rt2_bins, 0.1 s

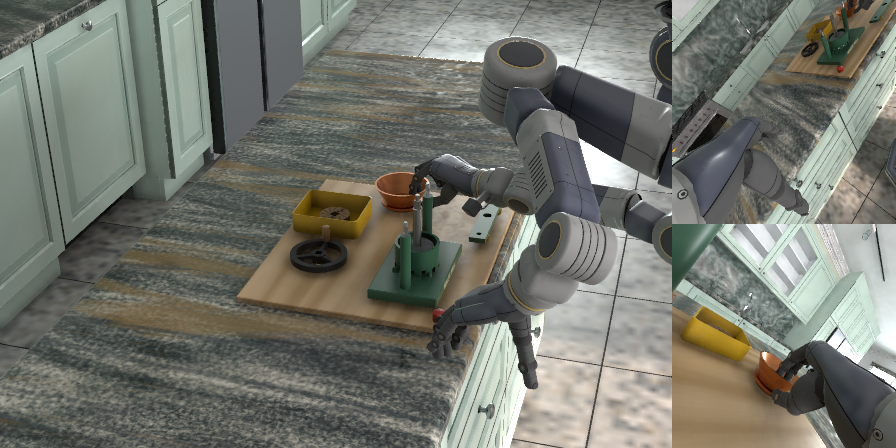R 505 -463 929, 56 -38 -73, 61 -42 68, 16, tips 15 32 125, 24 62 126, 6 63 125, -10 40 66, -21 39 59. L 369 290 1084, 0 0 -100, -82 57 0, 96, tips 15 12 123, 21 -105 124, 4 -106 125, -13 -107 122, -28 -104 102. Base. Camera 384 1392 1865, 14 -87 -47, -99 -14 -3

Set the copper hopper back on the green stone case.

0 129 128 127 128 128 128 237 128 129 128 128 126 128 128 126 129 128 128 128 128 128 128 128 128 128 128 128 128 0 128 128 128 128 128 128 128 128 128 128 128 128 128 128 128 128 128 128
